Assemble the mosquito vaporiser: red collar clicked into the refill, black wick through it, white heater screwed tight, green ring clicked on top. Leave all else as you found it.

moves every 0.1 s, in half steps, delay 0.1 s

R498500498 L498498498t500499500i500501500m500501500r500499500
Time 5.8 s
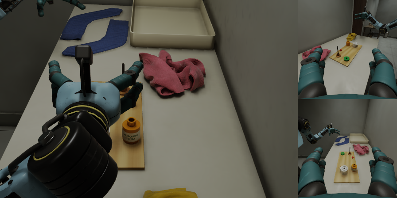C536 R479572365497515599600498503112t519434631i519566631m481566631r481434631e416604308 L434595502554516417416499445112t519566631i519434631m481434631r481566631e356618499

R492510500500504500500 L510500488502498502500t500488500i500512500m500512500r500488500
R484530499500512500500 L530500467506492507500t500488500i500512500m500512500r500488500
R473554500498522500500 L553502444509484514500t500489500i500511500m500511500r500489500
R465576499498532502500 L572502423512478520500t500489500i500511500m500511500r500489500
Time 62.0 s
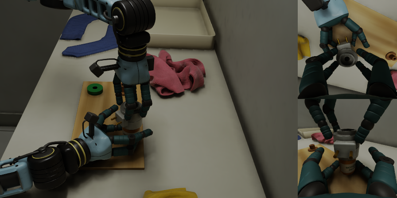C536 R491634407572507569569500428105t519437632i519558632m481525630r481474630e378631348 L492619408500600500463500593036t518525631i519472631m481473632r481528632e442572466

Lt500498499i500509498m500508497r500490497
L498508500502508500500t500497498i500510497m500509496r500489496
L498506500502548500500t500496499i500511498m500510497r500488497
L498506500502594500500t500495498i500512497m500511497r500486496
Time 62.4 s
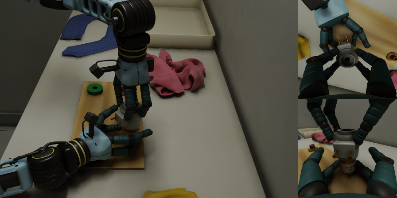C536 R491634407572507569569500428105t519437632i519558632m481525630r481474630e378631348 L492619408500600499463500593035t518525630i519473630m481475631r481527631e442572466

L498506502500628500500t500494498i500513497m500512497r500485496
L498506502500642500500t500493498i500515496m500513496r500484495
L498506500502644500500t500492498i500516496m500514496r500483495
L498506500502644500500i500517496m500516495r500481495
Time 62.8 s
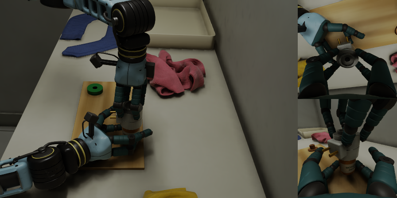C536 R491634407572507569569500428105t519437632i519558632m481525630r481474630e378631348 L492619408500600499539501592034t519524630i519474630m481475630r481527630e443570466

L498506500502644500500t500491498i500518495m500517495r500480494
L498506500500646500500t500490498i500519495r500479494
L498506500500646500500t500489497i500520494m500518494r500478493
L498506500500644498500t500488496i500522493m500520493r500476492
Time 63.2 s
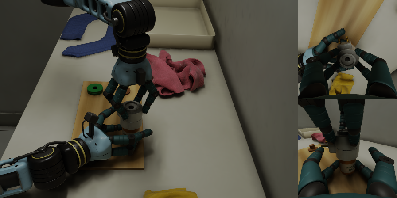C536 R491634407572507569569500428105t519437632i519558632m481525630r481474630e378631348 L492620408499600500596501528034t519524630i519474630m481476630r481527630e443569466

L498506500500644498500
L498506500500644498500t499487496i500524492m500522492r500474491
L500506500500644500500t499486495i500525491m500523491r500473490
L498506500500644500500t499485495i500526491m500524490r500472489
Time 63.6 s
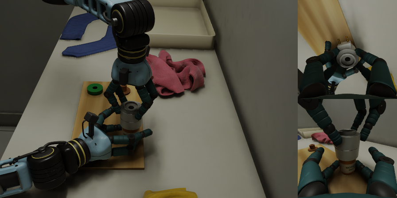C536 R491634407572507569569500428105t519437632i519558632m481525630r481474630e378631348 L492620408500600500588500453033t519524630i519474630m481477630r481526630e443568467

L498506498500644500500t499484495i500527491m500525490r500471489
L498506498498646500500i500528489m500526489r500470488
L498506500498646500500t499483494i500530489m500527488r500469487
L498506500498644502500t499482494i500531488m500529488r500468487
